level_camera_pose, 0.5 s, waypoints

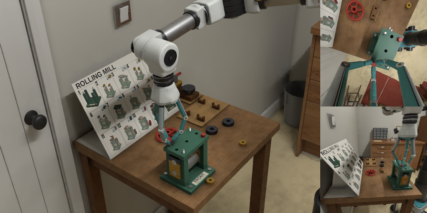R -17 798 1058, 3 100 0, 64 -2 -77, 10, tips 0 -11 199, 10 6 199, -11 6 199. Base. Camera 972, -3 54 84, 100 6 0
R496699515503600500564498423010t500500500i500500500m500500500 B500500500

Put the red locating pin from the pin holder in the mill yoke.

R496703515503600500564498423000t500508497i489493496m512493495
